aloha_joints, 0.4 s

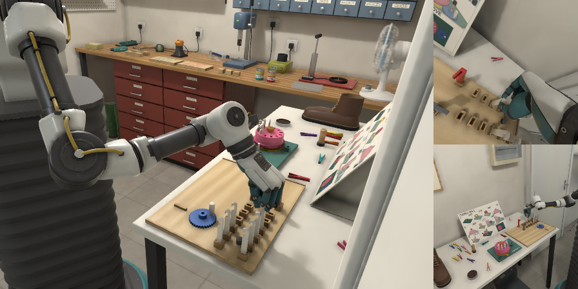R joints -2 42 101 7 -83 69, 400 -522 92, 0 0 -100, 48 -88 0, 2, tips 15 32 124, 16 56 125, 6 43 72, -10 41 65, -21 40 58. Torso joints 459. Base. Camera -8 -953 535, 47 76 -45, 86 -51 5
[-0.039, 0.730, 1.767, 0.129, -1.443, 1.210, 0.02, 0.015, 0.032, 0.124, 0.016, 0.056, 0.125, 0.006, 0.043, 0.072, -0.010, 0.041, 0.065, -0.021, 0.040, 0.058, 0.459, 0.000, 0.000, 0.000]

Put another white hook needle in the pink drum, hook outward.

[-0.042, 0.798, 1.835, 0.191, -1.504, 1.238, 0.00, 0.017, 0.049, 0.118, 0.019, 0.041, 0.119, 0.006, 0.043, 0.068, -0.010, 0.041, 0.060, -0.020, 0.041, 0.055, 0.459, 0.000, 0.000, 0.000]
